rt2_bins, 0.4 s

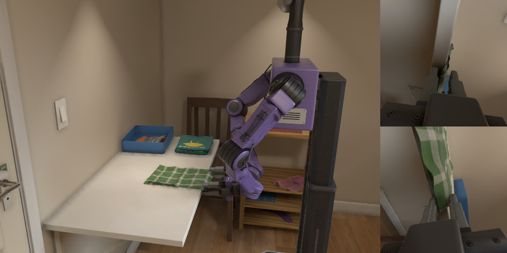R 383 -51 778, 99 -1 -10, 10 0 99, 23. L 384 123 781, 99 0 -10, 10 0 99, 22. Base. Camera 148 1510 1526, 21 -93 -31, -98 -22 0

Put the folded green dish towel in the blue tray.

0 125 128 132 128 128 128 233 127 128 131 128 128 128 227 128 128 128
